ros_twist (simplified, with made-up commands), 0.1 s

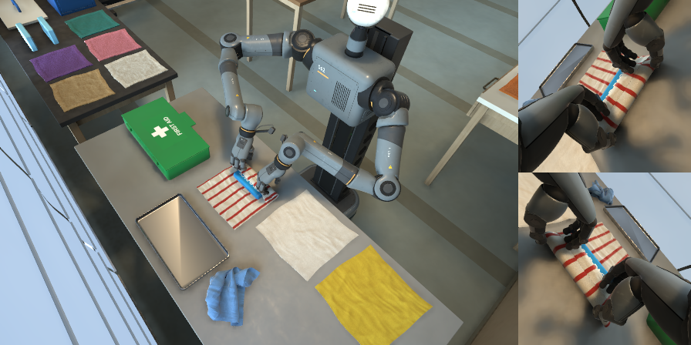R 490 -73 55, -19 -7 -98, 93 32 -20, 33, tips 17 22 124, 26 72 124, 6 72 125, -15 72 121. L 480 70 53, -19 7 -98, -92 35 20, 33, tips 17 -22 124, 26 -71 125, 6 -72 125, -15 -72 121. Base. Camera 1004 603 1106, -40 -46 -80, -78 63 3

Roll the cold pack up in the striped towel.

right_twist: {linear: {x: 0.000, y: 0.000, z: 0.000}, angular: {x: 0.00, y: 0.00, z: 0.00}}
right_gripper: {position: 0.033}
right_thumb: {thumb_x: 0.000, thumb_y: 0.000, thumb_z: 0.000}
right_index: {index_x: 0.000, index_y: 0.000, index_z: 0.000}
right_middle: {middle_x: 0.000, middle_y: 0.000, middle_z: 0.000}
right_ring: {ring_x: 0.000, ring_y: 0.000, ring_z: 0.000}
left_twist: {linear: {x: 0.003, y: 0.003, z: -0.004}, angular: {x: 0.00, y: 0.00, z: 0.00}}
left_gripper: {position: 0.033}
left_thumb: {thumb_x: 0.000, thumb_y: 0.000, thumb_z: 0.000}
left_index: {index_x: 0.000, index_y: 0.000, index_z: 0.000}
left_middle: {middle_x: 0.000, middle_y: 0.000, middle_z: 0.000}
left_ring: {ring_x: 0.000, ring_y: 0.000, ring_z: 0.000}
cmd_vel: {linear: {x: 0.000, y: 0.000}, angular: {z: 0.00}}
